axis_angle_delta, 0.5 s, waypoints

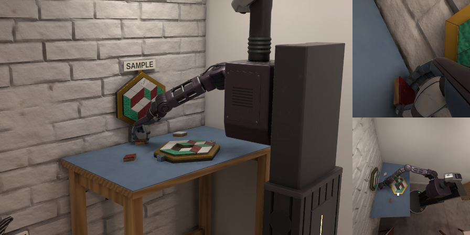R 684 -130 19, 14 -11 -98, 93 35 9, 33, tips 13 14 105, 20 59 105, 5 59 106, -8 34 55, -18 32 50. Base. Camera -594 1069 494, 65 -73 -21, -74 -67 0

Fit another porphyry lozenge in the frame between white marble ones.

position: -3.9 0.3 4.7; rotation: 0.20 -0.14 0.97 16.7; gripper: 1.7; thumb: 0.0 0.9 -0.1; index: 0.0 -0.3 0.0; middle: 0.0 -0.3 -0.1; ring: 0.0 0.0 -0.4; little: 0.0 0.0 -0.3
